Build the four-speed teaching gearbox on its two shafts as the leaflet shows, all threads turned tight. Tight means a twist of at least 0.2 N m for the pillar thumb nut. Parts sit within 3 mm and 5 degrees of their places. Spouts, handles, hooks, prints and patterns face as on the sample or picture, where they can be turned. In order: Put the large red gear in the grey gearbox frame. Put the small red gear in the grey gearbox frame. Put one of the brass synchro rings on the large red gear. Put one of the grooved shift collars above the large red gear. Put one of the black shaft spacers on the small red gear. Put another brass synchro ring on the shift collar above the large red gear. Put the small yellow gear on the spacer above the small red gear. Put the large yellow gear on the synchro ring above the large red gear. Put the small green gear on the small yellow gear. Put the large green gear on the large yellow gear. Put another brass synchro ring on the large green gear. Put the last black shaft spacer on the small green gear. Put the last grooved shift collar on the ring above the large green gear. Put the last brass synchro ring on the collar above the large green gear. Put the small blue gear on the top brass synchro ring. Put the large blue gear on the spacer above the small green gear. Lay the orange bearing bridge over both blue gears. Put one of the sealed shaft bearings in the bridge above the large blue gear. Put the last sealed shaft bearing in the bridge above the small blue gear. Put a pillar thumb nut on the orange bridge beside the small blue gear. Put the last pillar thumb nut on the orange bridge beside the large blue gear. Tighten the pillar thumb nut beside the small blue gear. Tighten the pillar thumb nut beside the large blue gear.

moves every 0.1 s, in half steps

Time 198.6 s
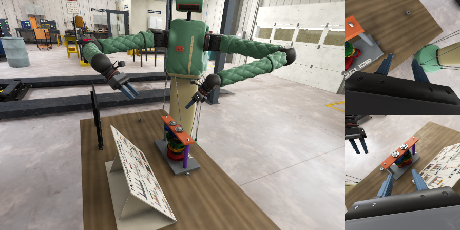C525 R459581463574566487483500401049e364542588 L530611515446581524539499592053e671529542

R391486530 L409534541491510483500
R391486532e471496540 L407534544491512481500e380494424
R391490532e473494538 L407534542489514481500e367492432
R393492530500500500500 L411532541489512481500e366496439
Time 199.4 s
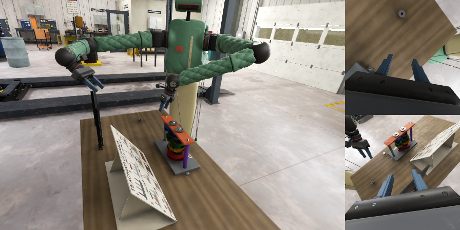C525 R409579477574566487484500401049e350539610 L488628533475595518555499584053e618524519

R398514533 L409532539485512482500e347506476
R396520535 L411534541488514484500
R400524535e496512513 L411532539488514484500
R406520534500500502500e497502510 L410530537486512484500
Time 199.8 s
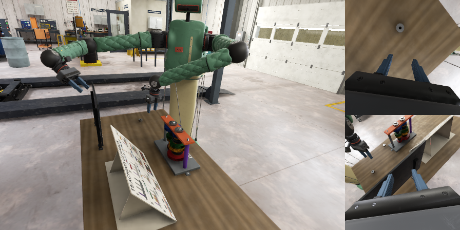C525 R387583484574566487484500401049e346540619 L469635541489599510562499578053e587525516

R422522532e500506502 L414534537486512486500
R439518525 L428540533488510488500
R460508514 L447540524491508491500
R477504509 L466542517493504495500
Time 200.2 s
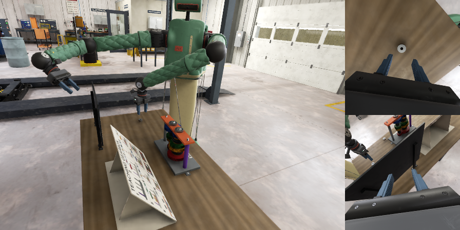C525 R372588489574566487484500401049e345540623 L453644548499600502568499573053e561528519

R493500507 L485534508496502499500
L495522505
L500510502
R502496502 L500502502500500500500
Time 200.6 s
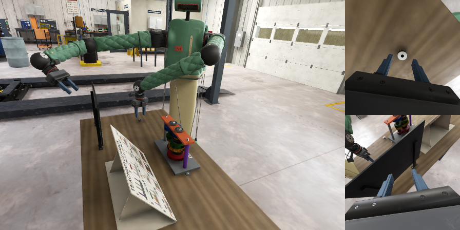C525 R371588490574566488484500401049e344540624 L450650549500600500569500573053e557531520

hold
hold
L502496502
hold
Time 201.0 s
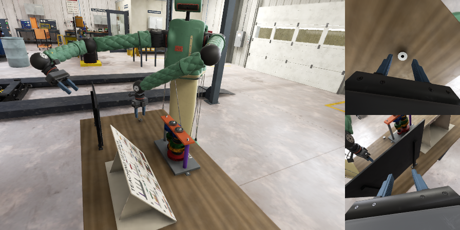C525 R371588490574566488484500401049e344540623 L450650549500600501569499573053e556532520

R506494501 L506496501
R508494499 L508496501
hold
hold
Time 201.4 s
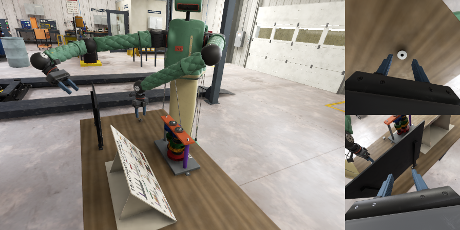C525 R371588489574567488484500401049e345541623 L451650549500600501569500573053e557531520

hold
L502508502
L502520502
L500532502
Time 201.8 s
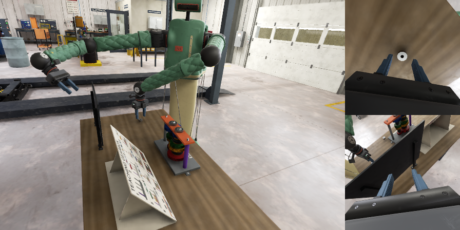C525 R371588489574566488484500401049e345541623 L451653549500600501569499573053e557533520

L500536502498500500500
L502532502
L502522500
L502510502
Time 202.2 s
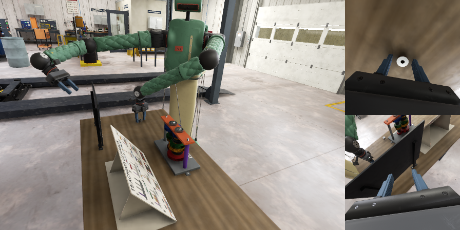C525 R371588489574566488484500401049e345541623 L451660549500600500569500573053e555538521

hold
L502496502
L502496500500500500464
hold
L502496502
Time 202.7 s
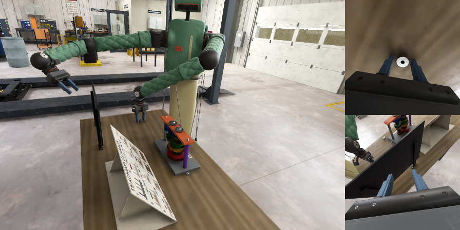C525 R371588489574566488484500401049e345541623 L451660549500600500569500573036e555538521

hold
hold
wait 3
L502484502
L504470499
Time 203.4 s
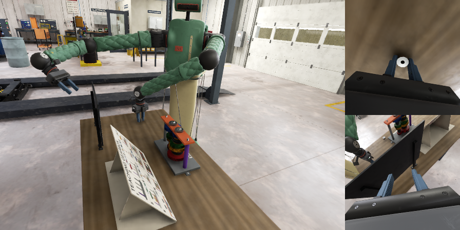C525 R371588489574566488484500401049e345541623 L451659549500600500569500573029e555537521

L511446494e511468494
R505494503500500502503 L524428484
R515490506 L542418470
R529484508 L557420457
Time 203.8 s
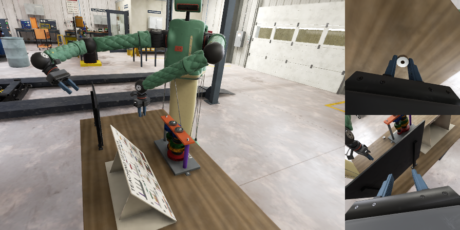C525 R372588489573567488484500401051e344540623 L455645545500600500569500573029e563527519

R551474515500500502500 L565426448502500502500
R572464520501498504500 L570430441
R589460526501498506500e498486502 L572438439500502500500
R599462528501498506500 L572442439e570466498
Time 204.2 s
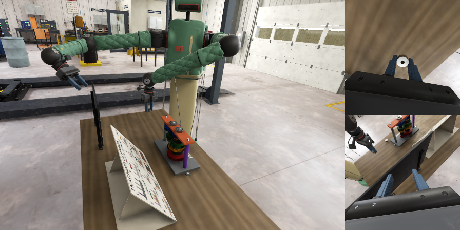C525 R386582493571569489484500401052e343538627 L469631532499600501569500572029e581517516

R605476527501498508500 L573448435e571472500
R607492525501498510500 L573452433e569480502
R608508523501498510500 L575458429e567484504
R611522524502496512500 L578460424500500500500e574486508
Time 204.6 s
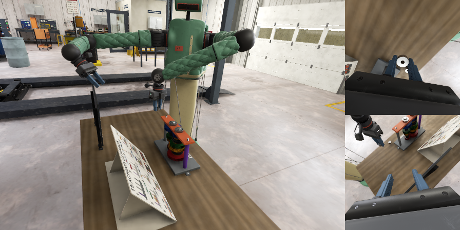C525 R409580498567574490486500401052e343535627 L485621518500600500569500572029e599509517

R606528523502496514500 L576462426e566490509
R606530523500496516500 L578464426e560494510
R604532521501494518500 L579464428e556496510
R602536522503492518500 L579470428e552498511
